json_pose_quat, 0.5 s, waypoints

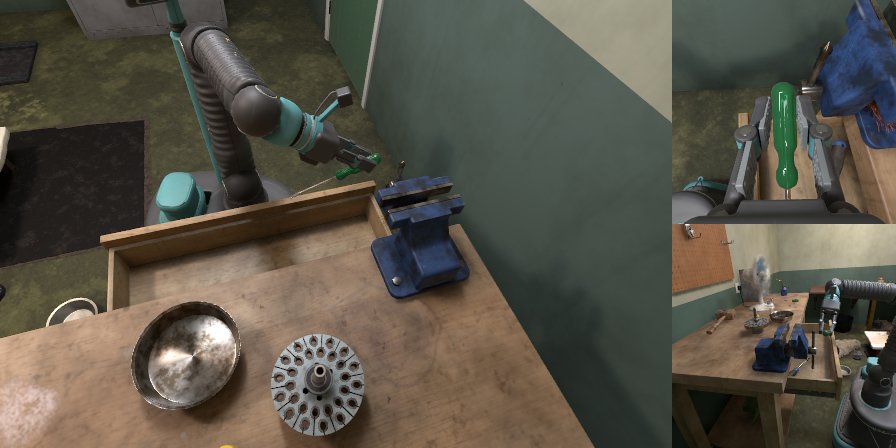R 398 -231 983, 84 13 -53, 23 -96 13, 23. Camera 309 -717 1480, 5 55 -83, 100 1 7
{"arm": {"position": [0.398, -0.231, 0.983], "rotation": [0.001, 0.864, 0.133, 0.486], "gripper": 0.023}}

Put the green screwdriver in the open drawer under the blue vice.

{"arm": {"position": [0.380, -0.282, 0.811], "rotation": [-0.011, 0.938, 0.052, 0.341], "gripper": 0.000}}
